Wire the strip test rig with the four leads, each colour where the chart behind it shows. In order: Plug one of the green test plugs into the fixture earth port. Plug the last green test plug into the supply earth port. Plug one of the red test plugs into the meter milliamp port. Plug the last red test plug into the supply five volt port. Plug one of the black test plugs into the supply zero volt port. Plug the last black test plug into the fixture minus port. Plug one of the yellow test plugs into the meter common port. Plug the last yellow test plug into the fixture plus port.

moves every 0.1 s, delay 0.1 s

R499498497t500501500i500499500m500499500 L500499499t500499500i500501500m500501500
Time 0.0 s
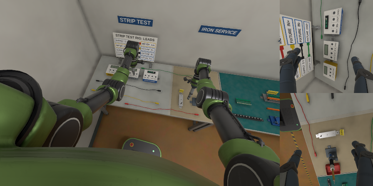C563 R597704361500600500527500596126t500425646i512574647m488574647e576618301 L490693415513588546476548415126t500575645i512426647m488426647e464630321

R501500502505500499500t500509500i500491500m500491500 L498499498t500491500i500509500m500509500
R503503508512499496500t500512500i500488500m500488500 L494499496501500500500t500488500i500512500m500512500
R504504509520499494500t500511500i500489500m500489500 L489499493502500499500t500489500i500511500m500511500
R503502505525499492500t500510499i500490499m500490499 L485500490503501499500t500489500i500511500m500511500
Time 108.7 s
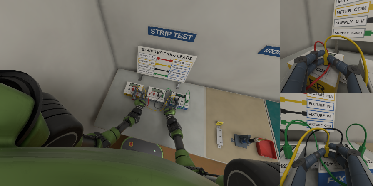C563 R566716346540504592590482461005t500490643i512514646m488510647e553654223 L493715366481504598598511518005t500510643i512488647m488489646e445655258

R500500498t500494501i500501500m500505499 Lt500508502i500495499m500494500
R499499497t500493502i500503500m500506499 L500499498t500510502i500494499m500493500
R498499495t500493502m500507500 L501499495t500510503i500494500m500492501
R496498492m500504501 L502498491t500508501m500496500
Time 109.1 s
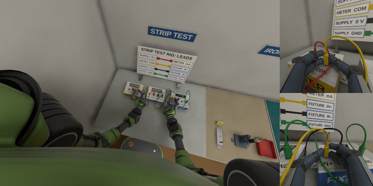C563 R566716345540503592590482461012t500485644i512516646m488513646e553654223 L493715366481503598598511518014t500515644i512485646m488485646e445655258

R493495484t500499501m500501501 L503496483t500503500i500499500
R490492476t500495500i500505500m500505500 L504492475t500503500i500497500m500497500
R487486468 L506487466t500501500i500497500
R485482465 L507482463
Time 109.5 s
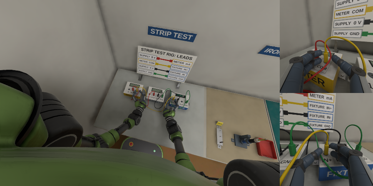C563 R564715341540504592590482461020t500481646i512518646m488518647e552654217 L494714361481503598598511519025t500522646i512481646m488481646e442654255

R489485474m500502500 L505486472
hold
L500498496
hold
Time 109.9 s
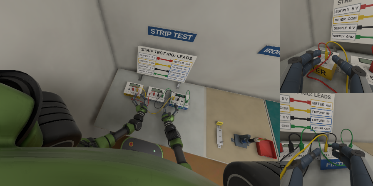C562 R560710332540504592590482461027t500477646i512522646m488522646e554652207 L496709352481503598598511518028t500523646i512478647m488478647e435654252

hold
hold
L500500499
B496500500
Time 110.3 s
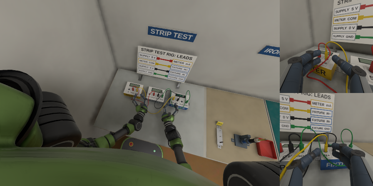C563 R560710332540504592590482461028t500477646i512522646m488522646e553651206 L495709351481503598598511518028t500523646i512478647m488478647e435653251

B485500500
B469500500
B454500500
B445500500
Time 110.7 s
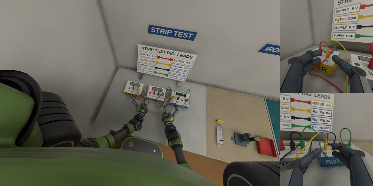C563 R560710330540504592590482461028t500477646i512522646m488522646e552651203 L495710350481504598598512519028t500523646i512478647m488478647e434653248

B443500500
B448500500
B459500500
B474500500
